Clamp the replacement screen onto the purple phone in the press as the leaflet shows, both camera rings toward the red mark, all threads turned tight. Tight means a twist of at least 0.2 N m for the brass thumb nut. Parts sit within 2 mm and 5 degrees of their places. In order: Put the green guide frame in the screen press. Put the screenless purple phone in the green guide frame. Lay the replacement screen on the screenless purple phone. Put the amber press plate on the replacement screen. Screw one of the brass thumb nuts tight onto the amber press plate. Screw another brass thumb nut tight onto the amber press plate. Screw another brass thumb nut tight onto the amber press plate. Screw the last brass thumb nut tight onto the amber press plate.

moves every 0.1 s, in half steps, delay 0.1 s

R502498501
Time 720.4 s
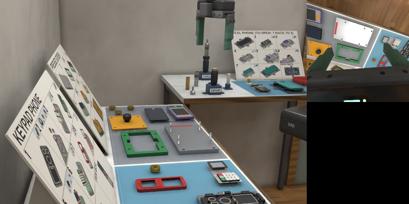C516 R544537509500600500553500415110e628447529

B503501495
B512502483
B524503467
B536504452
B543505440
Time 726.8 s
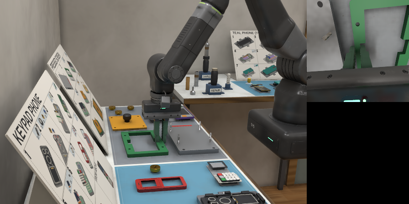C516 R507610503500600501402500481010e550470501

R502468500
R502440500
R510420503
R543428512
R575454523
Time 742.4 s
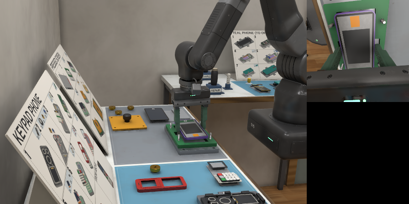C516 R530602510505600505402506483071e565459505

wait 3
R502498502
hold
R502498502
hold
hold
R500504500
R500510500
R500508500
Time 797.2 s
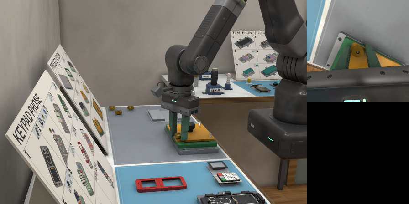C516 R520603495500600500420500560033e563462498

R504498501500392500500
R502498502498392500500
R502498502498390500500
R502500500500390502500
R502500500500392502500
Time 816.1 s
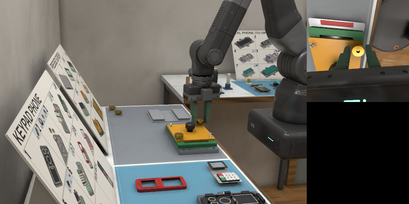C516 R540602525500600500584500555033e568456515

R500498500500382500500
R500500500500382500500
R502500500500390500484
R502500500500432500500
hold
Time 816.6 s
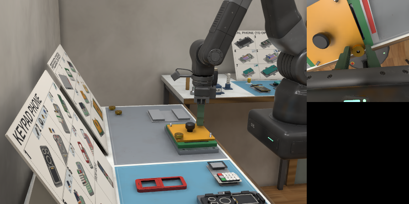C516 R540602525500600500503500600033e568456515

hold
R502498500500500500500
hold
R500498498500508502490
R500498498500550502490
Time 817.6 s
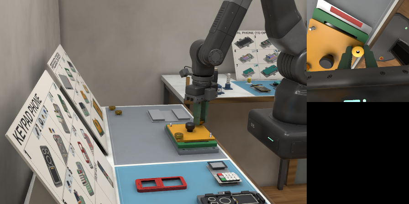C516 R540602526500600500587500550024e568456515

R500498498500620500500
R500498498500620500500
R500498498500620500500
R500498498500620502500
R500498498500620502500
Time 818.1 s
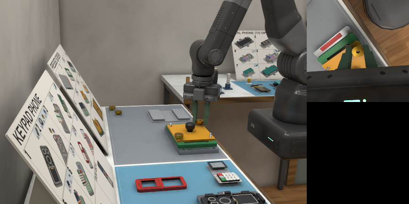C516 R540602526500600500582500443024e568456515

R500498498500618500500
R500498498500618500500
R500498498500620502500
R500498498500620502500
R500498498500620500500
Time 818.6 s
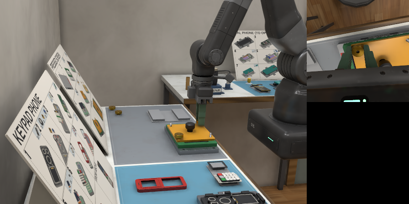C516 R540602526500600500485500401024e568456515

R500498498500620500500
R500500500500620500500
R500500500500620500500
R500500500500620502500
R500500500500618502500
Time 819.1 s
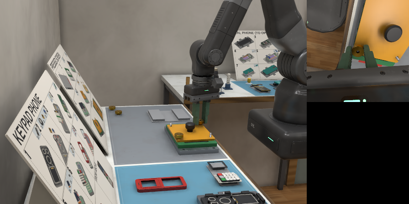C516 R540602526500600500404500471024e567456515

R500500500500618500500
R500500500500618500500
R500500500500618500500
R500500500500618500500
R500500500500610500500
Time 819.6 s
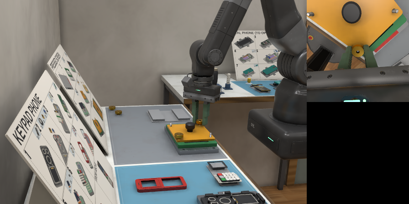C516 R540602526500600500432500574024e567456515

R500500500500568500500
R500500500500524500500
hold
hold
R500500500500500500510
R500500500500500500508
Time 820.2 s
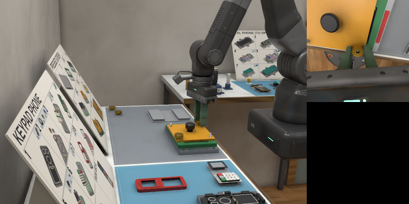C516 R540602526500600500458500591024e567456515

hold
hold
R502498500500490500500
R502498500500450500500
R502500500500406500500
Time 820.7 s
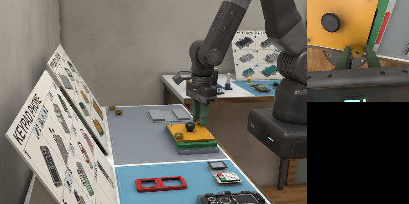C516 R539602526500600500444500583032e567456515

R502500498500386500500
R502500498500382500500
R502498500500382502500
R502498502500382500500
R502500500500382500500
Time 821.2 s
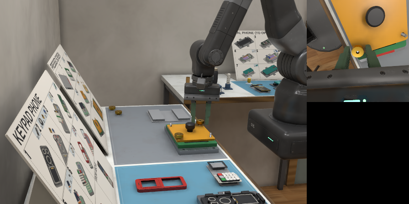C516 R540602526500600500401500487032e568456515

R500500500500382500500
R502500500500382500500
R502498500500382500500
R502498500500382500500
R500500500500382500500
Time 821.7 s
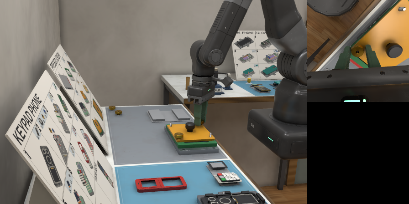C516 R540602526500600500469500405032e568456515

R500500500500382500500
R502500500502382500500
R502498500502382500500
R502498500500382500500
R500500500500382500500
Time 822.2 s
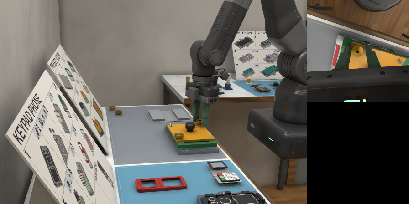C516 R540602525500600500572500431032e568456515

R500500500500384500500
R502500500500382500500
R502498500500382500500
R502498500500382500500
R500500500500382500500
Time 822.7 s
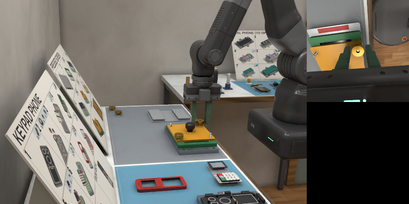C516 R540602525500600500594500535032e567456515

R502500500500382500500
R502500500500382500500
R502498500500382502500
R500498500500390502484
R502498500500432500500
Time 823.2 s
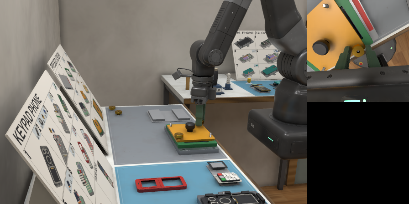C516 R540602525500600500512500599032e568456515

R502500500
hold
R500500500500500500500
hold
R500500500500508500490
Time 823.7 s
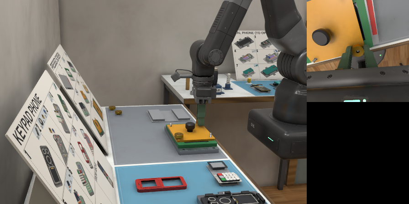C516 R540602526500600500502500600025e567456515

R500500500500550500490
R500500500500594500500
R500500500500614500500
R500500500500618500500
R500500500500618500500
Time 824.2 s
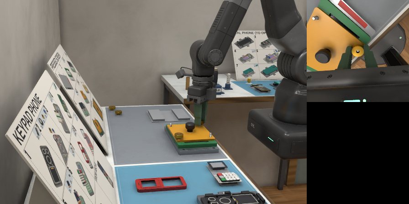C516 R540602526500600500574500567025e567456515

R500500500500618500500
R500500500500618500500
R500500500500618500500
R500500500500618500500
R500500500500618500500
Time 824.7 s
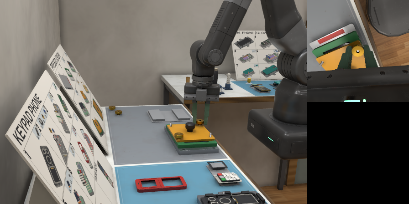C516 R540602526500600500593500463025e567456515

R500500500500618500500
R502500500500618500500
R502500500500618500500
R502500500500618500500
R502500500500618500500
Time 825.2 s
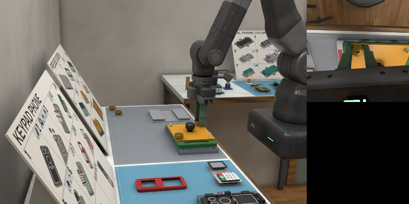C516 R540602526500600500507500400025e567456515

R502500498500618500500
R502500498500618500500
R502500498500618500500
R500500498500618500500
R500500498500618500500
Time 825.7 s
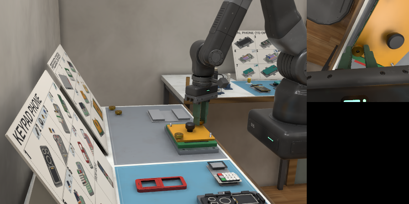C516 R540602526500600500413500450025e567456515

R500500498500618500500
R500500498500618500500
R500500498500618500500
R500500498500618500500
R500500498500618502500
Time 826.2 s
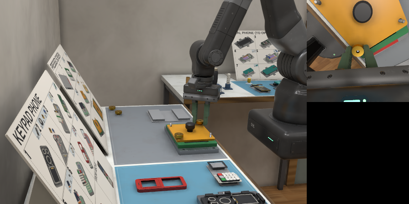C516 R540602526501600501417500556025e567456515

R500500498500610502500
R500500498500568502500
R500500498500524500500
hold
hold
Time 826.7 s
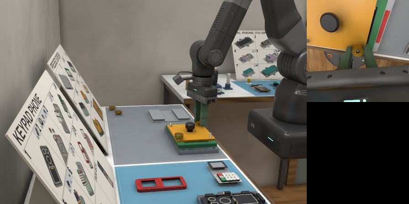C516 R540602526501600500458500591025e567456515

R500500498500500502510
R500500498500500502508
hold
R500500498500498500500
hold
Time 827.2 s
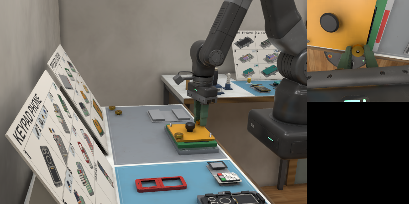C516 R540602526500600500458500591033e567456515

hold
R502498500500492500500
R502500500500450500500
R500500500500406500500
R500500502500386500500
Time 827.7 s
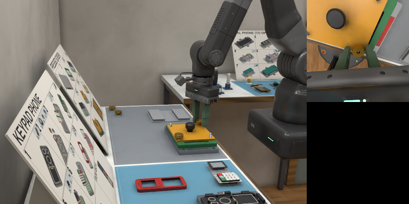C516 R540603525500600500428500569033e567456515

R502498502500382500500
R502498500500382500500
R502500498500382500500
R500500500500382500500
R502500500500382500500
